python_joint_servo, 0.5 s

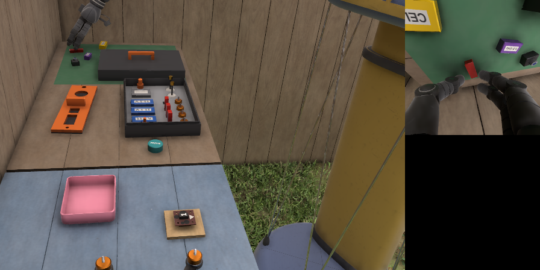R joints 67 79 -122 60 -3 18 34, 618 -1022 839, 54 -5 -84, 43 87 23, 28, tips 0 -29 178, 15 22 178, -15 22 178. Torso joints 911. Base. Camera 1038 614 1412, -48 -71 -52, -85 52 7
arm.servo_j([1.168, 1.382, -2.135, 1.041, -0.045, 0.319, 0.588])
arm.gripper.move(0.028)
arm.move_thumb(0.000, -0.029, 0.178)
arm.move_index(0.015, 0.022, 0.178)
arm.move_middle(-0.015, 0.022, 0.178)
torso.move(0.911)
base.move(0.000, 0.000, 0.000)

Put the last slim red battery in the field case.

arm.servo_j([0.891, 1.408, -2.086, 1.074, 0.534, 0.174, 0.731])
arm.gripper.move(0.023)
arm.move_thumb(0.000, -0.024, 0.177)
arm.move_index(0.015, 0.023, 0.178)
base.move(0.000, 0.000, 0.001)
